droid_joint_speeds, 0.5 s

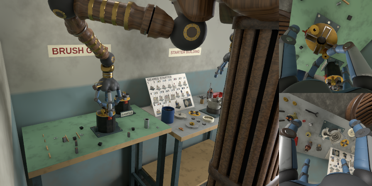R joints 107 65 -77 121 74 -113 -56, 390 -636 1060, 0 0 -100, 44 90 0, 195, tips 0 -110 179, 109 0 179, 0 109 179, -109 0 179. L joints 53 104 -123 116 89 -54 -52, 586 300 935, 1 0 -100, 36 93 0, 19, tips 0 19 162, 115 0 177, 0 -19 163, -117 0 177. Torso joints 395. Base. Camera -393 791 1373, 77 -56 -31, -58 -81 3

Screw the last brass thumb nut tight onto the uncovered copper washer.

[0.00, 0.00, 0.01, 0.00, 0.01, 0.00, 0.00, 0.00, 0.000, 0.000, 0.000, 0.000, 0.000, 0.000, 0.000, 0.000, 0.000, 0.000, 0.000, 0.000, -0.01, 0.03, -0.02, 0.00, 0.02, 0.03, -1.83, 0.98, 0.000, 0.000, 0.000, 0.000, 0.000, 0.000, 0.000, 0.000, 0.000, 0.000, 0.000, 0.000, -0.003, 0.000, 0.000, 0.000]
